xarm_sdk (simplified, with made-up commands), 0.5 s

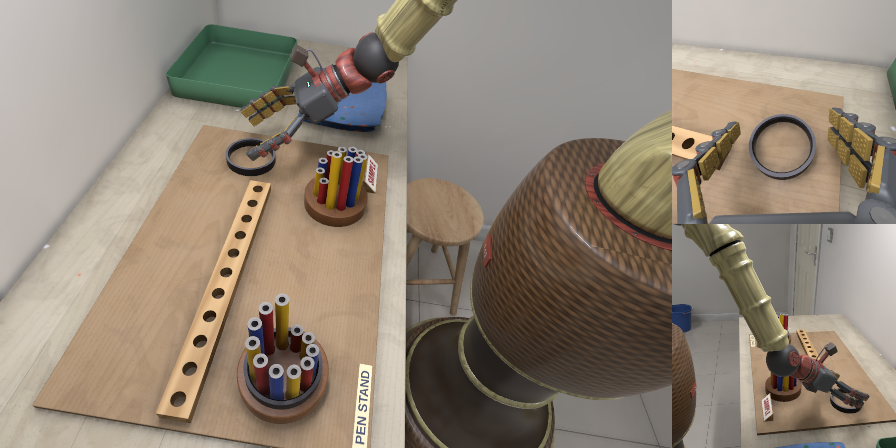R 695 -89 70, 75 33 -57, 39 -92 -1, 113. Camera 435 506 553, 7 -65 -75, -97 -23 10
arm.set_servo_cartesian([694.6, -89.0, 70.1, -178.9, -55.3, 22.2])
arm.set_gripper_position(729)

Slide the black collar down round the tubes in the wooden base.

arm.set_servo_cartesian([694.3, -87.8, 65.4, -179.4, -55.5, 22.1])
arm.set_gripper_position(728)
